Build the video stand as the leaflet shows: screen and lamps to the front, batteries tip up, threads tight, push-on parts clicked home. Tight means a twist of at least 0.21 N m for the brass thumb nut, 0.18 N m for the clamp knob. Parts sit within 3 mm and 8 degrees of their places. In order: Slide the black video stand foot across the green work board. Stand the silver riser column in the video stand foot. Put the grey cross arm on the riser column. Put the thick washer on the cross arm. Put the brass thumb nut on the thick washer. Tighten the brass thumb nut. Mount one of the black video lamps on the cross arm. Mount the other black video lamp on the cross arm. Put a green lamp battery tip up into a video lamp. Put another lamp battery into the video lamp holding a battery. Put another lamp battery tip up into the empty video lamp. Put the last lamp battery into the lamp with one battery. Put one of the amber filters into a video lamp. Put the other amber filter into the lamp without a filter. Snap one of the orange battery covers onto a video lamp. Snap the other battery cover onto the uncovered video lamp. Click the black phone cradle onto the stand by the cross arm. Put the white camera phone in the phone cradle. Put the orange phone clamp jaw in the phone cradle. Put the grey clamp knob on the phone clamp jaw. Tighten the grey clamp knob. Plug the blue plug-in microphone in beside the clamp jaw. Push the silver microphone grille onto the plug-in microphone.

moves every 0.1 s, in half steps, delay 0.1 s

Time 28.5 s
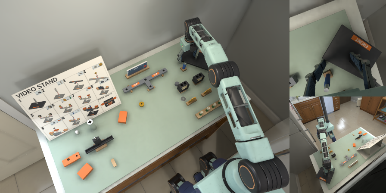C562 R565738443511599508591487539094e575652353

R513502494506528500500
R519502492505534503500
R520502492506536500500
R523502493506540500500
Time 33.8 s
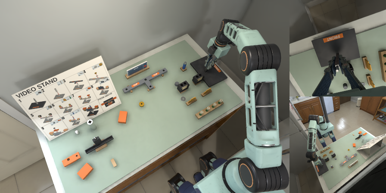C562 R592725419496600500548502412011e587616340

R529500453496498499500
R533500450496498499500
R532500448
R529500451
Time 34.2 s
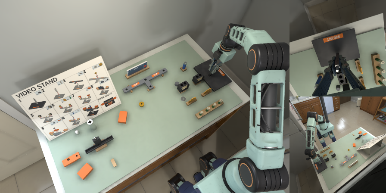C562 R597725411496600500551502414011e589610336

R526500454
R522500462
R518500471
R513500481
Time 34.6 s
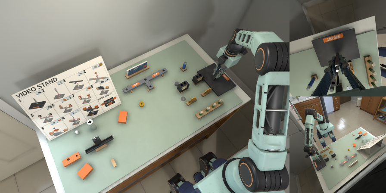C562 R602725403496600500551502414011e591605332

R509500487
R504500492497500499500
R503500497497500499524
hold
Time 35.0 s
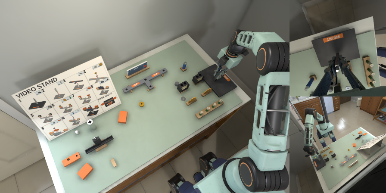C562 R602725402496600500551501414011e591604332

R500502500497500499500
R498502501
hold
hold
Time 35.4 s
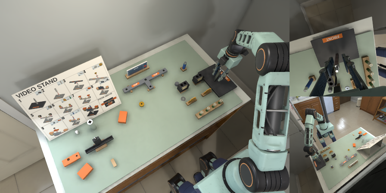C562 R603725402497600498551500414036e591605333

hold
hold
R502500499
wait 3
R500482500
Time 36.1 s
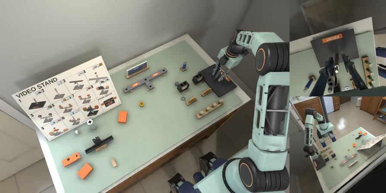C562 R603725402497600498551500414036e591605333

R500464500
R500444500
R496432499
R480414496
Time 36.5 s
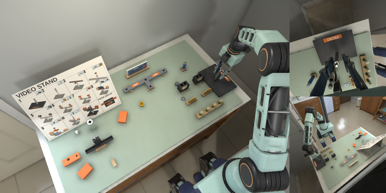C562 R603718402497600498551500414036e591602330

R462400491
R438400483
R420416477499498498500
R401432472
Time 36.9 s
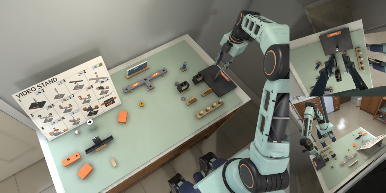C562 R592695399497600499551500414036e586592318

R394448468
R387460466
R384470465500498500503
R384478463
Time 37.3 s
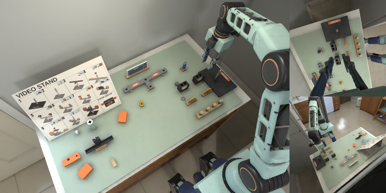C562 R572685393498600499551500414036e580588311

R381484459498498501503
R383490459498498501500
R383496459501498502500
R384500456
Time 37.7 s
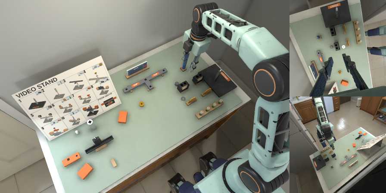C562 R546681384499600498553499415039e573587305

R383504454500498500503
R383508454
R385512452500498500500
R386514449
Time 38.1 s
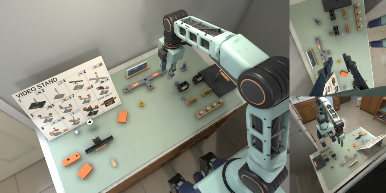C562 R521682375499600499554499416042e564588302

R388514451501498502500
R390518448
R387522447501498502504
R390524448
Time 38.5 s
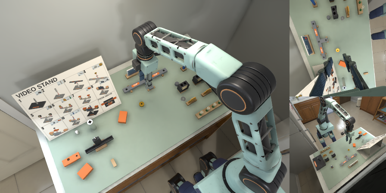C562 R495685363499600499555500416042e553593301

R391526444500498500505
R390530442
R392532443501498502505
R397534444
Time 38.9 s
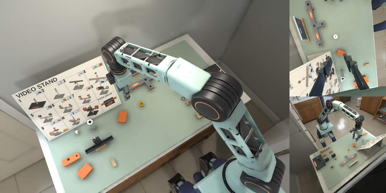C562 R471691351500600499556499417047e539602300

R397538444503498501500
R398544441
R403548442
R413552447
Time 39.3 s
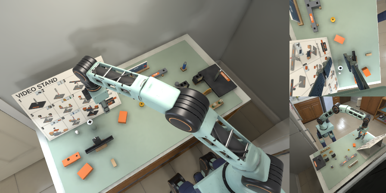C562 R449700338500600500557500418048e525616297

R428554457
R451546471501498502500
R474536485
R491518497
